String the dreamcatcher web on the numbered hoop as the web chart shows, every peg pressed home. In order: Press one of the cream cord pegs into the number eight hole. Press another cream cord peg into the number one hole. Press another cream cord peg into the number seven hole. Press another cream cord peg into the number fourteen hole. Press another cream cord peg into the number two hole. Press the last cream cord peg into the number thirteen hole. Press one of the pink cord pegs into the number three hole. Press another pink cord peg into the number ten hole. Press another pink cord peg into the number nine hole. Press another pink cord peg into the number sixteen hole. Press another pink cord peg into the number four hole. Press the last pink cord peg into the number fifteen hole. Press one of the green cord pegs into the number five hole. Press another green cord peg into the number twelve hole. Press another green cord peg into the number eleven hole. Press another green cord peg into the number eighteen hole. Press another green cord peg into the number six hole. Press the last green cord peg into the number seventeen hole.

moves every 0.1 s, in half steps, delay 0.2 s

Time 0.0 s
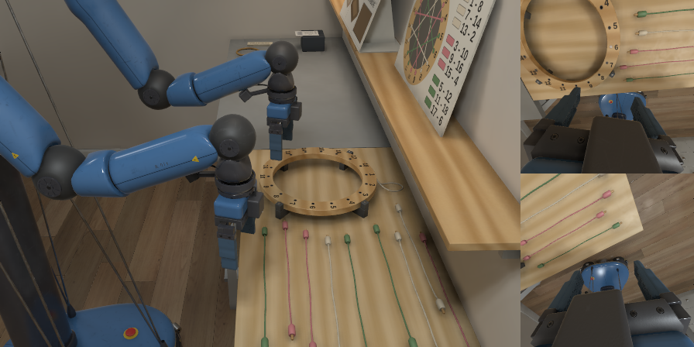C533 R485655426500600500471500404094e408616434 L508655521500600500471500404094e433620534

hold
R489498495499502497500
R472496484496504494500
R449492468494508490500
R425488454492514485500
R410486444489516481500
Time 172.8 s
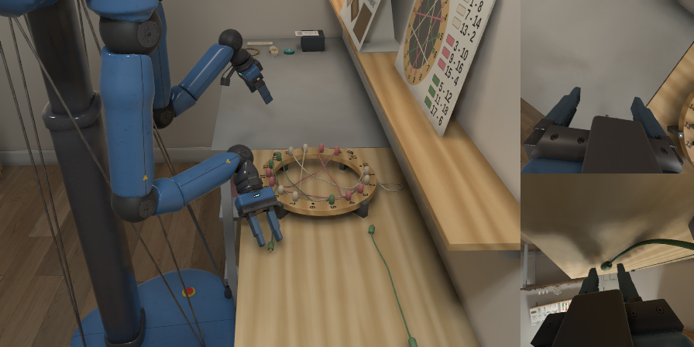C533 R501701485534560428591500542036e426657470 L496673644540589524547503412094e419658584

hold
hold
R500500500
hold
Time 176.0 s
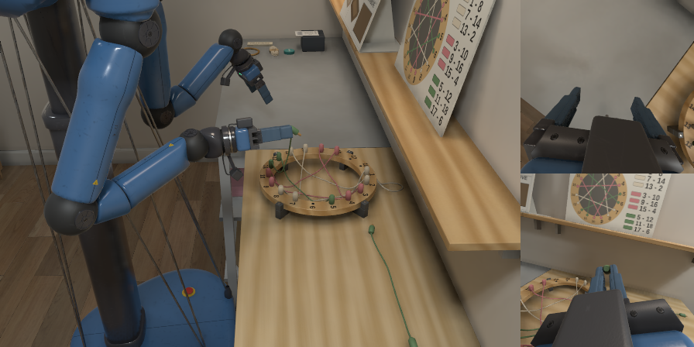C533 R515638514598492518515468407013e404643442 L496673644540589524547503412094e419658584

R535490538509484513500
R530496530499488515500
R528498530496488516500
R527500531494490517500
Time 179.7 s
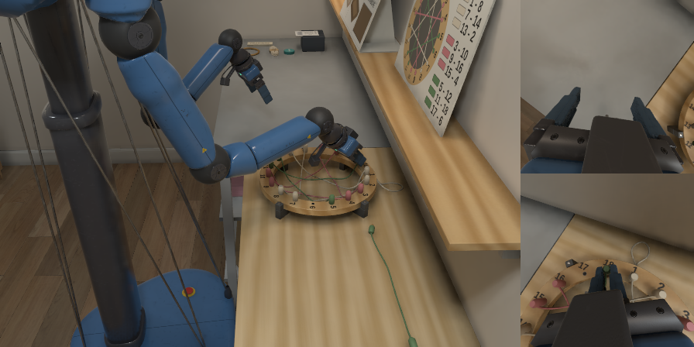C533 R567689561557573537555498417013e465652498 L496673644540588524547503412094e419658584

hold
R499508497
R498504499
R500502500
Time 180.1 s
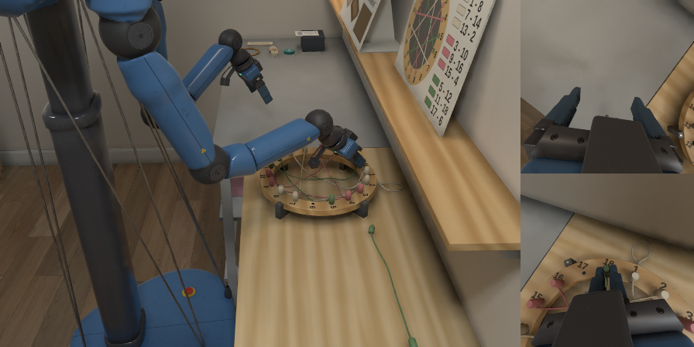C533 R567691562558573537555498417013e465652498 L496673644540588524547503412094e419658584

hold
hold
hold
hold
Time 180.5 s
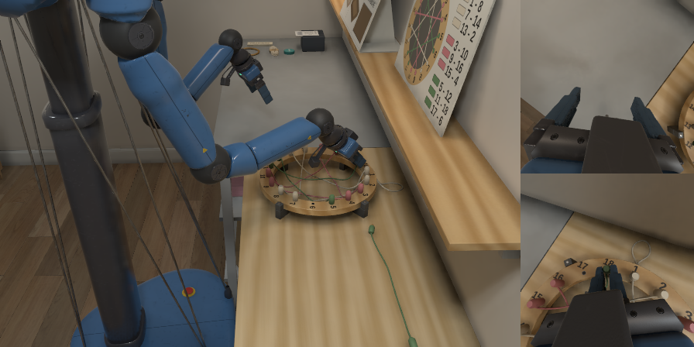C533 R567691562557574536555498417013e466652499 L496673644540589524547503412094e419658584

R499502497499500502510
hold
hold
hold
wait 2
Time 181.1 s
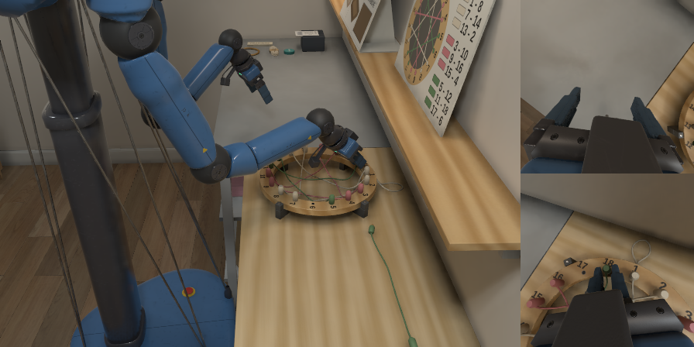C533 R567691561556575536555499417023e466652498 L496673644540589524547503412094e419658584

R495490497502500496505
R483472489504500491500
R479460461506504487500
R487458422509512487500
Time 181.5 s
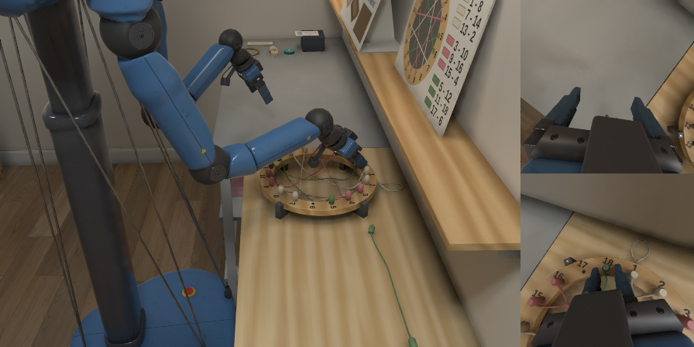C533 R566690561557573537555498417028e465652498 L496673644540589524547503412094e419658584

R502468394509520491500
R519484382507526499500
R523498395515532510500
R516502428530536524500
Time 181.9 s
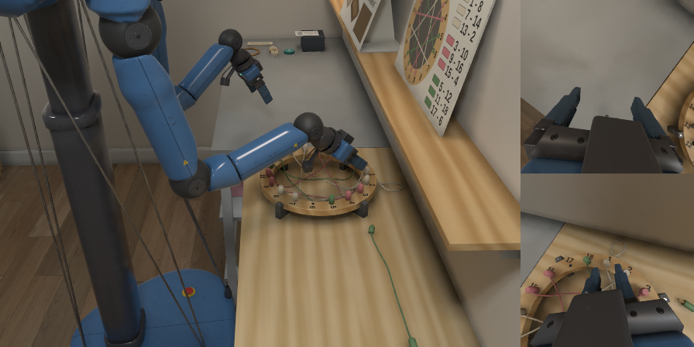C533 R564682543566567534546499411028e455656490 L496673644540588524547503412094e419658584

R508502453541538534500
R507502459544538538500
R507502459544538538500
R507502459544538538500
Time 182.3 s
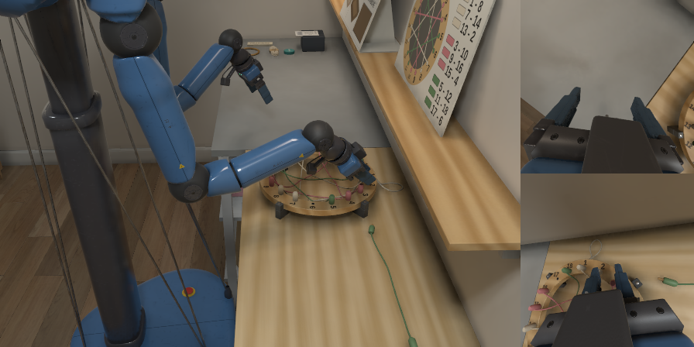C533 R567682529563570533523524406028e454656486 L496673644540589524547503412094e419658584

R506502461541536538500
R506502461540536540500
R506504461539536542500
R504506460539534542500
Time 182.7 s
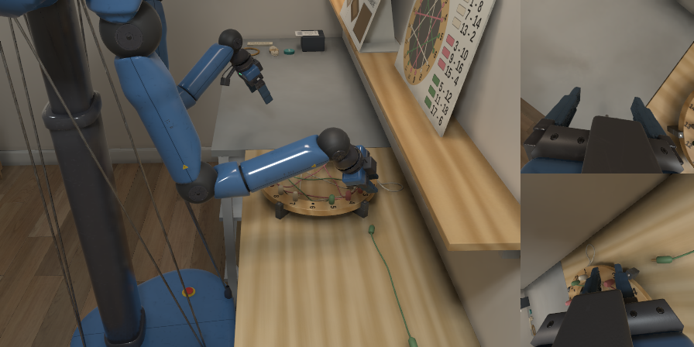C533 R568683519552575542480558421028e459655484 L496673644540589524547503412094e419658584

R504506462538534544500
R505506462538532546500
R504508464537530547500
R504512466535530551500
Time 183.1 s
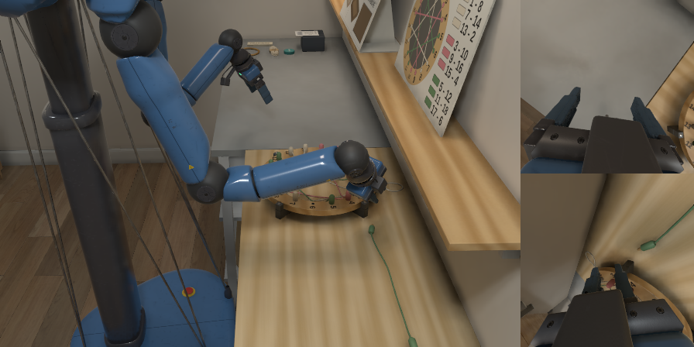C533 R569684511541575551446565447028e466653481 L496673644540589524547503412094e419658584

R502514470532528552500
R502516474531524554500
R499518479530520555500
R496520485529518559500
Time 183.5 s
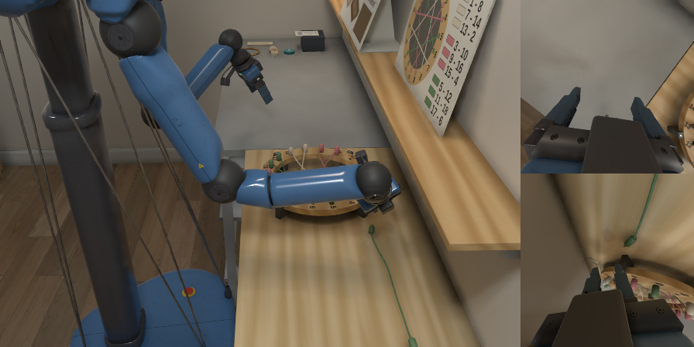C533 R570687503524571566413546483028e475650476 L496673644540589524547503412094e419658584

R496522491522514554500
R497520496515508541500
R498514499509504527500
R498506499
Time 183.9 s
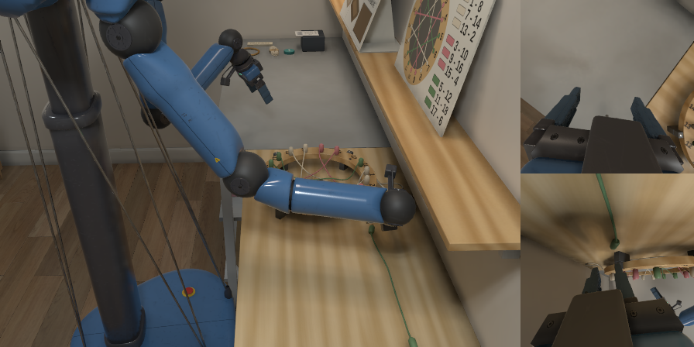C533 R569692500505562578400508500028e487642471 L496673644540589524547503412094e419658584

hold
hold
R500500500500500500500
R500500500
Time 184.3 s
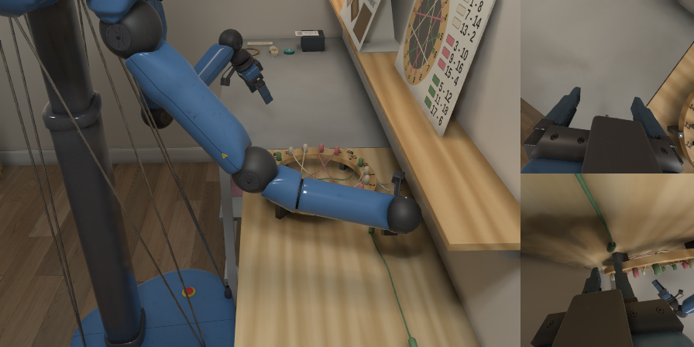C533 R569693500501560580400500501028e492639469 L496673644540589524547503412094e419658584

hold
hold
R491508500500518500500
R483516498500536500500
R481522497500538500500
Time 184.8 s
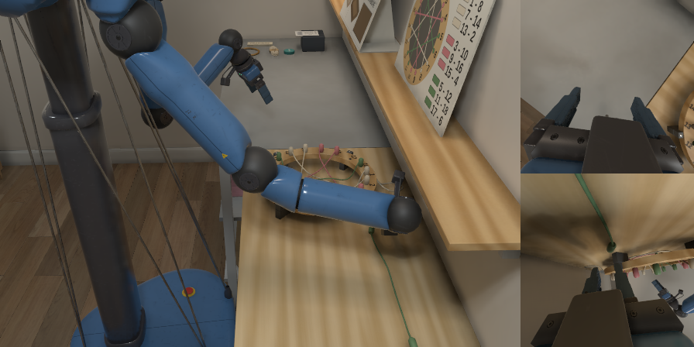C533 R569693500501560580400500501028e492639469 L496673644540589524547503412094e419658584

R486526497500530500500
R492532498500516500500
R498532499
R503524499
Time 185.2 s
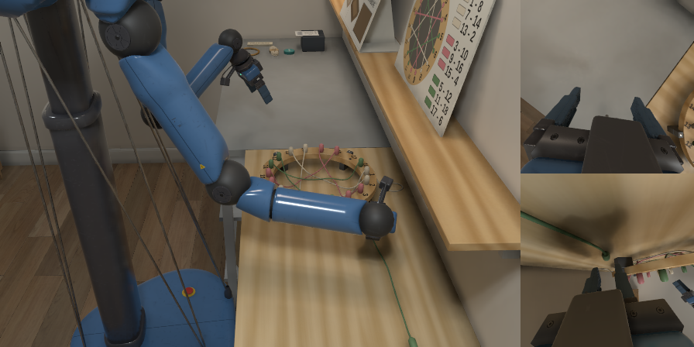C533 R565698500520561577403500526028e477649472 L496673644540588524547503412094e419658584

R502514501500500500472
hold
hold
hold
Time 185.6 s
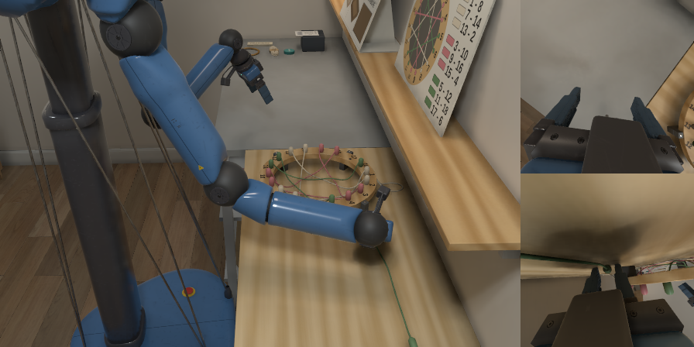C533 R565703500522560577404500528028e477649472 L496673644540589524547503412094e419658584

hold
hold
R501496498499500497500
R501482498496498487500
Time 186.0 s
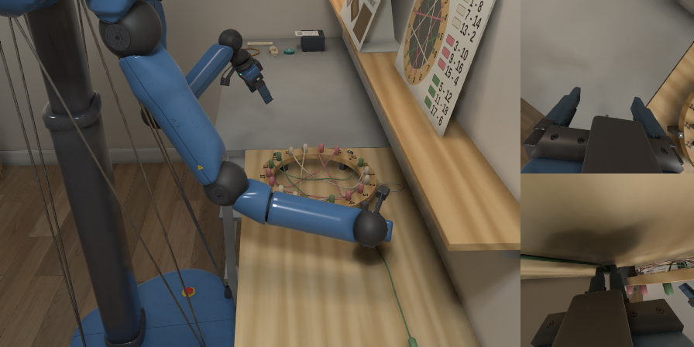C533 R565703500522560577404500528013e477649472 L496673644540589524547503412094e419658584

R500466500489494477500
R496460500478488464500
R494458499468480453500
R487458503462476450500
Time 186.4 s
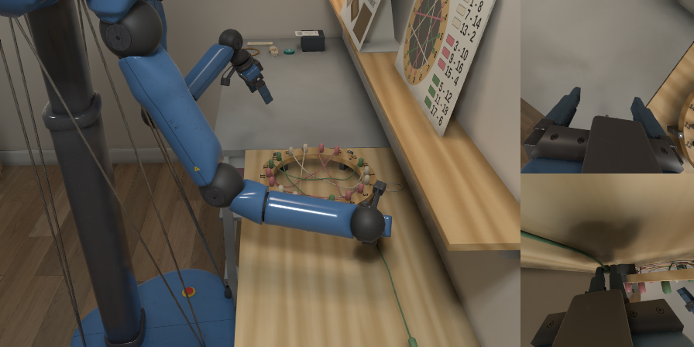C533 R566699500526562574404510526013e473650473 L496673644540589524547503412094e419658584

R482458504459476453500
R475460505458476454500
R471462508459472457500
R465468512458470459500
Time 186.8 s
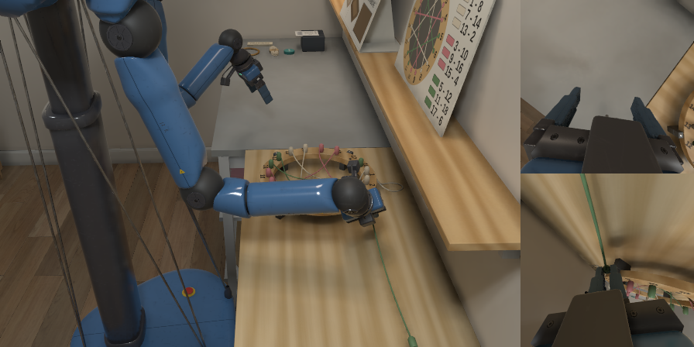C533 R563691500537569563410543506013e461655477 L496673644540589524547503412094e419658584

R462472514454470462500
R455478518453468465500
R451484522453464468500
R450490524454462471500
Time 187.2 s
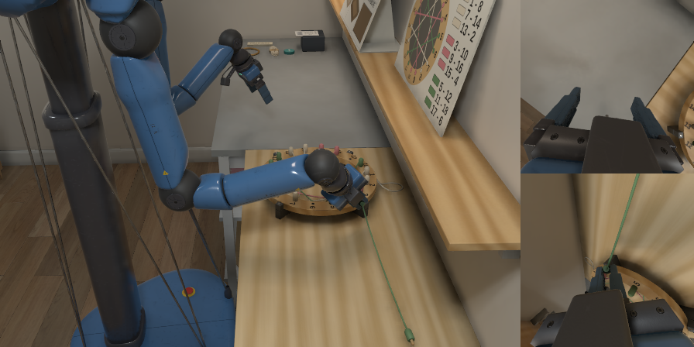C533 R557684502548573548431565469013e449658480 L496673644540589524547503412094e419658584

R450496524453462474500
R449498526452460476500
R449500526453458477500
R450500524453458479500
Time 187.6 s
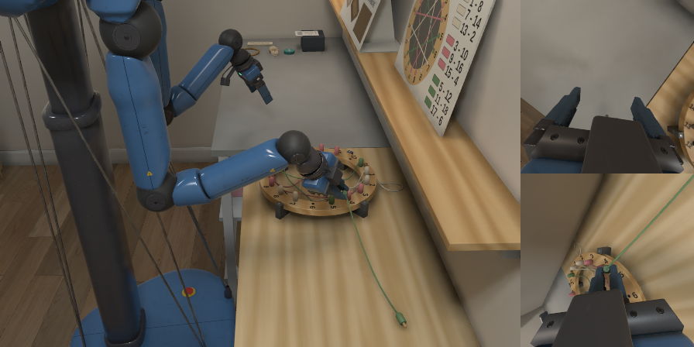C533 R545680508555577532464557426013e436658481 L496673644540589524547503412094e419658584

R450502524453458481500
R454510521454456484500
R461520516455458487500
R475526510465470494500
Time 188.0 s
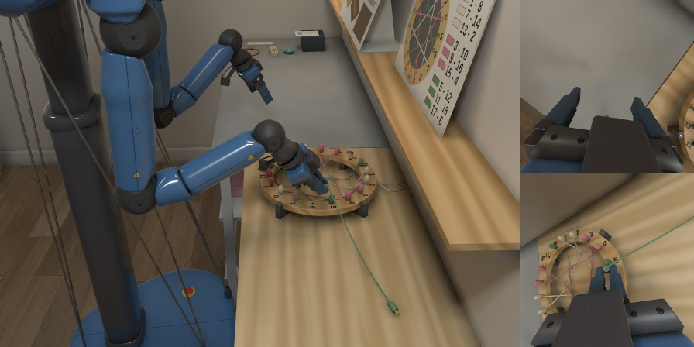C533 R534680513559578522499528404013e426658477 L496673644540589524547503412094e419658584

R490526502476482499500
R498518499
R500510500497498501500
hold
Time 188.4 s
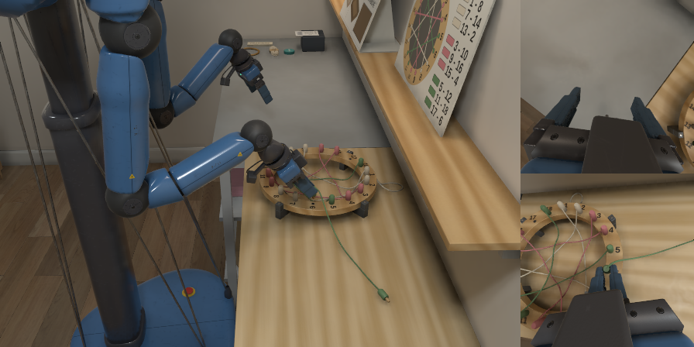C533 R528685516559579515523501403013e423657474 L496673644540589524547503412094e419658584

hold
hold
hold
hold
R500504500
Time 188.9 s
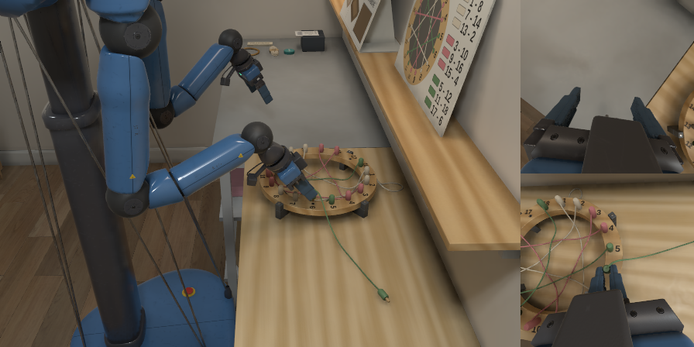C533 R528687516558580514524500403013e423657474 L496673644540589524547503412094e419658584

R498508499
R498510499
R500512500
R500514500
R498514499
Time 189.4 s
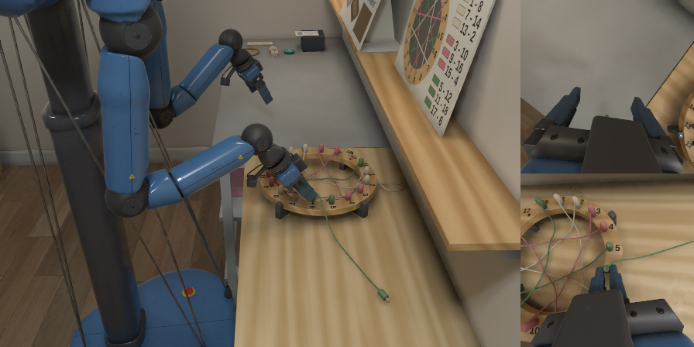C533 R528688516558580515524500403013e422657474 L496673644540589524547503412094e419658584

R498516499
R498518499
R498520499
R498522499
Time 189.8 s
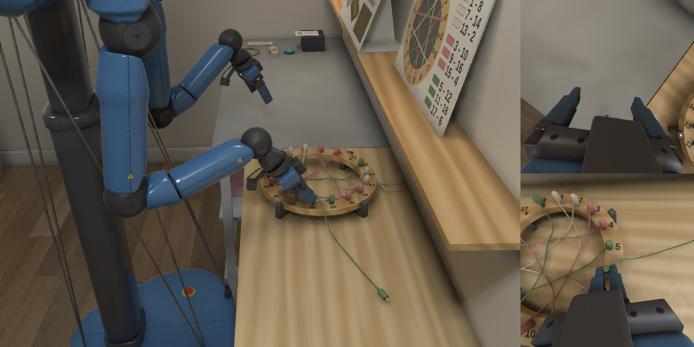C533 R528690516559579515524500403013e421657474 L496673644540588524547503412094e419658584

R498516499
hold
R498510499
R498504499
